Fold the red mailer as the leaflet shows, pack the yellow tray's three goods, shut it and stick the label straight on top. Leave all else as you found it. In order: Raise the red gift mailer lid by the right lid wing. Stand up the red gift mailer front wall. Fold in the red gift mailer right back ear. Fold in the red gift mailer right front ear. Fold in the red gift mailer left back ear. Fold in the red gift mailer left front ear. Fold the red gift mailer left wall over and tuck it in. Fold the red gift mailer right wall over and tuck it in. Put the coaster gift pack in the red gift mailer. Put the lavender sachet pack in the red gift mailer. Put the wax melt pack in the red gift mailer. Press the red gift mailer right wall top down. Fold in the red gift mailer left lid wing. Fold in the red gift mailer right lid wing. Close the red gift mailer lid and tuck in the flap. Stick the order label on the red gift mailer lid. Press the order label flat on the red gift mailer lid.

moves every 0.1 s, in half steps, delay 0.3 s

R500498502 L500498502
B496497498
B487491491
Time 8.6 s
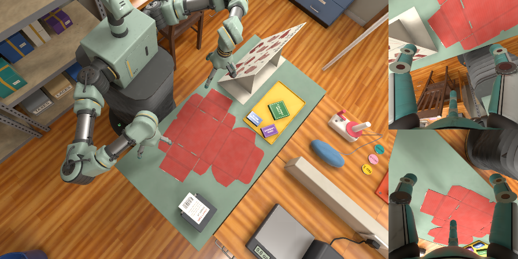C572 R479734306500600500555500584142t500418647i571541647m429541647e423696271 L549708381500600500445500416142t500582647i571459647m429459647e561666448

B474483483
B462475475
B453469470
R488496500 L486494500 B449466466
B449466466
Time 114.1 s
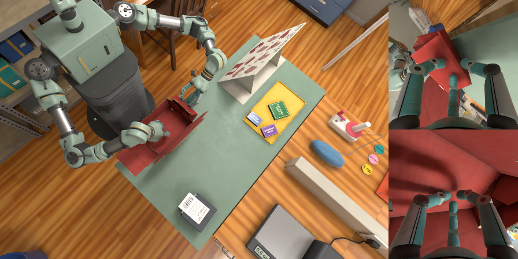C572 R490758325536588530566453559015t500486646i514508647m486508646e406732289 L518745360451569446547573550034t500525647i521488646m479487646e530725457

L465494463519500481500i501499500
L475504476
L487514490507500495500
L496520497
L498522500i502501501
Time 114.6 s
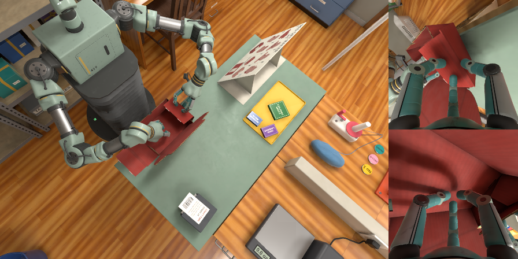C572 R490758325536588530566453559015t500486646i514508647m486508646e406732289 L511743353460581456555559559034t500525647i521487646m478487646e532719446

Li502503501
Rt500484505 Lm500505501
Li501505501
Li501506501m501507500
Li501507501m501508500
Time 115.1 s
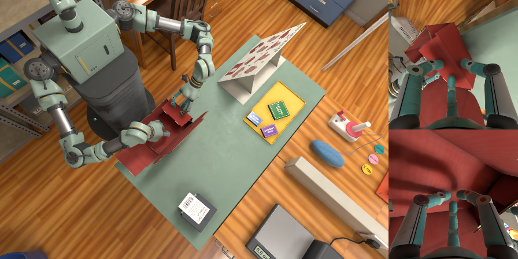C572 R490758325536588530566453559015t500486646i514508647m486508646e407732289 L510744352461581457556558559039t500525647i521482646m478482647e532719444

Li501508500
L502516502i501509500m501509499
Rt500483506 L507518509m501510499
L512518516i501510500m501511499
L517520523i501511499m501512498
L519522523i501512499
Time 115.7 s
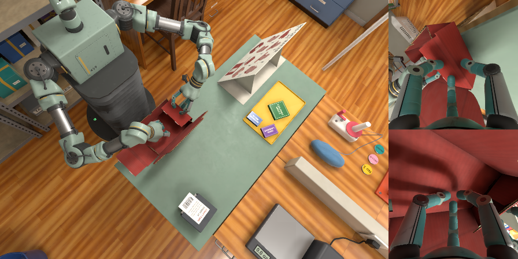C572 R490758325536588530566453559015t500486645i514508647m486508646e407732289 L511744352461581457556559559038t500525647i521482647m478482647e532719444

L508522511i501512499m500513498
L496520497i502512499m500512498
L484520486i502511500m500511499
L481520481i502510500
Rt500484506
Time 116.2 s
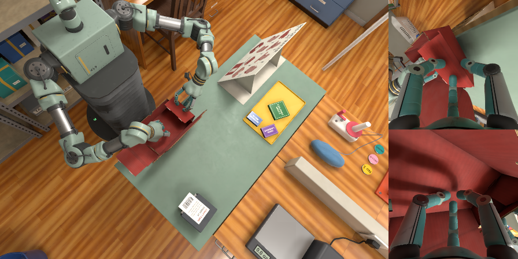C572 R490758325536588530566453559015t500485645i514508647m486508646e407732289 L513744355460581456555559559035t500525647i521486646m478487646e532719447

L489522490i502507501m500507500
L494520497m500506500
Rt500483507 Lt500498499i502506500
Li502505500m499505500
Li502504500m499504500
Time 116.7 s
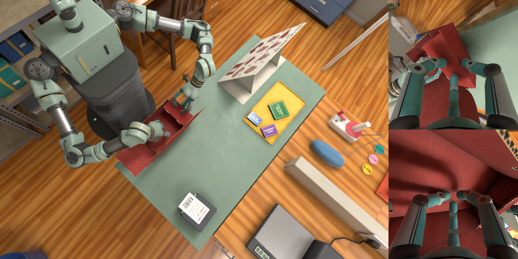C572 R490758325536588530566453559015t500485645i514508647m486508646e407732289 L511744352461581457555558560033t500527647i522490646m479490646e532719444

L496512499t500497499m499503500
L496506499i503503500
L492502497i503503501m498502501
Rt500484505 L489502492i503502501
L486502488m498501500
L486502486500500500500t500497500i503501501
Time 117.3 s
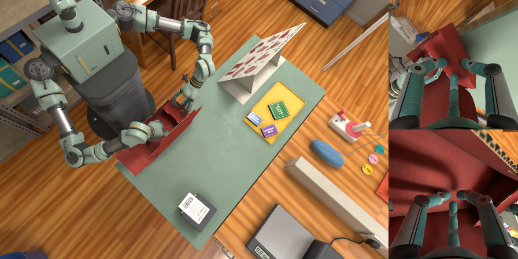C572 R490758325536588530566453559015t500485646i514508647m486508646e407732289 L511744352461582457556558560033t500526647i522490646m479490646e532719444

L488502488t500497500m498500500
Li502500500
Li501500500m500499500
Li500500499m500499500
Lm500498500
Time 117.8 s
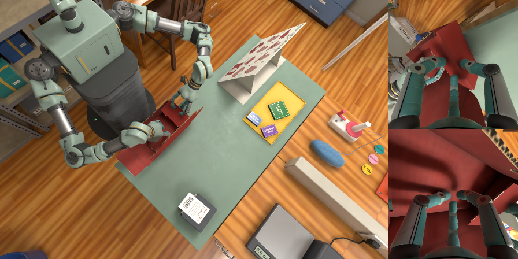C572 R490758325536588530566453559015t500486646i514508647m486508646e407732289 L509744350461582458556557560034t500524646i524489647m477490646e532719441

Rt500483505 L498500500t500501500i499500499
Lm501499500
L498500500i498500500
Lt500501500
Li498500500
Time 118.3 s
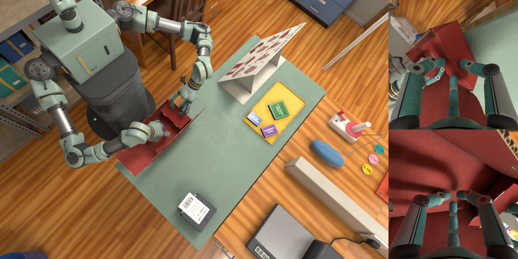C572 R490758325536588530566453559015t500485646i514508647m486508646e406732289 L509744350461582458556557560035t500524646i524488647m477488647e532719441

Lt500504500i501499500m498498500
Rt500484506 L496500497505500495500
L493500495509500491500t500505500i504498500m496498500
L489502490514500488500i505498500
L489502490514500486500t500504500i507497500m496498500
